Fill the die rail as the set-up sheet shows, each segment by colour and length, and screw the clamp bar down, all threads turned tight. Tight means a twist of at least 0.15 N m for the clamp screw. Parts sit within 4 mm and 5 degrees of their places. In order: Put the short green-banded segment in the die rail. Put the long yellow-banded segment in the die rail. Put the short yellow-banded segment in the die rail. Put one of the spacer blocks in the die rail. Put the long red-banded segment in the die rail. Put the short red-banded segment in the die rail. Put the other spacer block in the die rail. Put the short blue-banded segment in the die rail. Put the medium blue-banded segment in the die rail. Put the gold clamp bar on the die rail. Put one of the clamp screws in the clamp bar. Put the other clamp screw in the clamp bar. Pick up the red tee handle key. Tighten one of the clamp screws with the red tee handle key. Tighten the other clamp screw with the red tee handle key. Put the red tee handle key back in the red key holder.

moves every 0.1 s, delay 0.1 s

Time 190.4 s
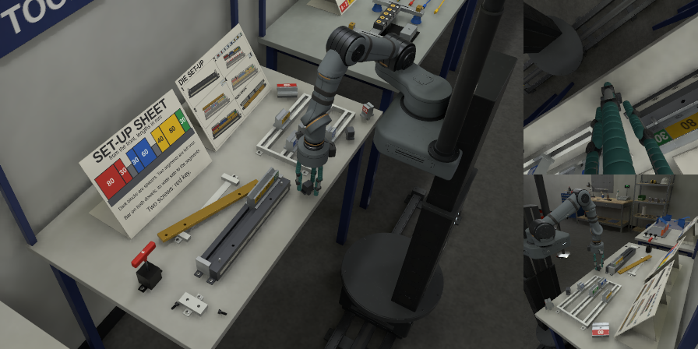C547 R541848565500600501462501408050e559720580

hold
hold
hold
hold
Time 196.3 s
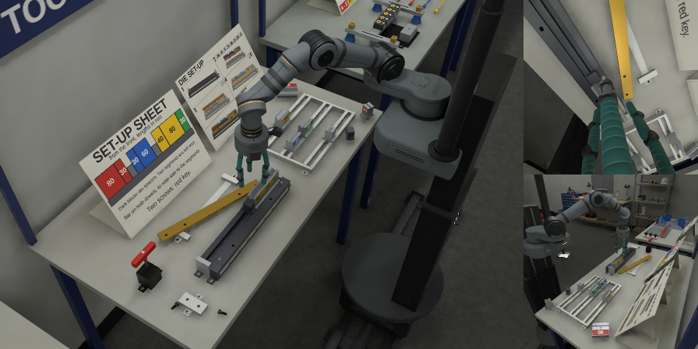C547 R494824555500600500409500541071e539721580

R514506559500539499500
R514506558500538499500
R513506559500539499500
R513506560500539499500e511498540
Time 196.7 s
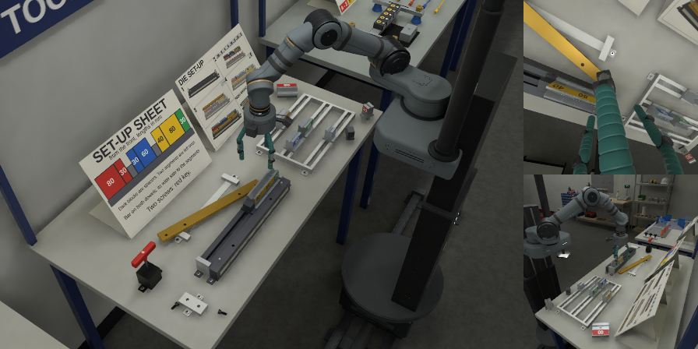C547 R499826578500600499441501581102e544716597

R513506560501539499500
R514506559501538500500
R514506559500538500500
R513506558500538500500
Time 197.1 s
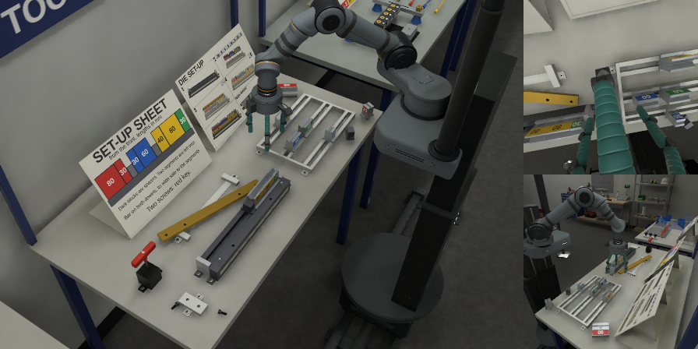C547 R506829608500600500506500600111e549715615

R513506560500539499500
R514506560500538499500
R513506559499538498500
R513506558498538497500
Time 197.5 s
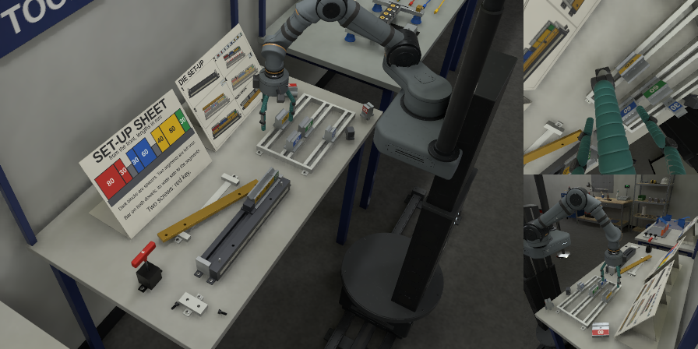C547 R512832634500600499561501579111e553715631

R513506558497538497500
R514507559496538496500
R514506559495537496500
R513506559495537496500
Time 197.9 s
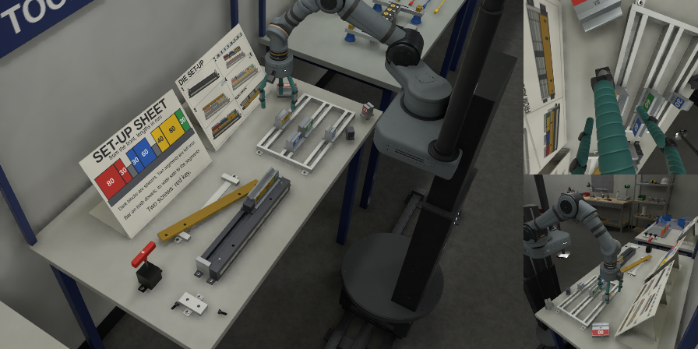C547 R519835660503600492595499531111e556720650

R512506557495537496500
R511506552495533496500
R510505546496529497500
R507504533498521498500
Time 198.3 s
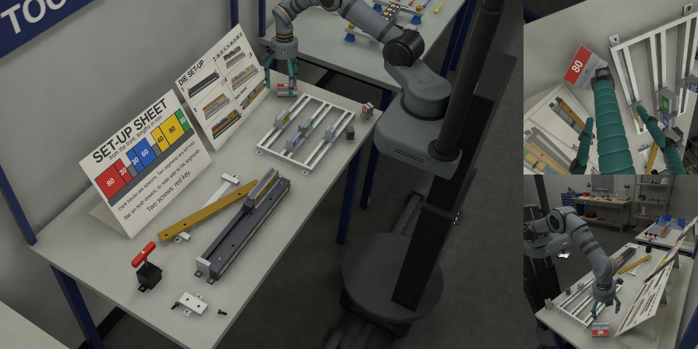C547 R524837685503598481597493476111e560731669

R504502520499513499500
R501501509500506499500
R500500503
hold
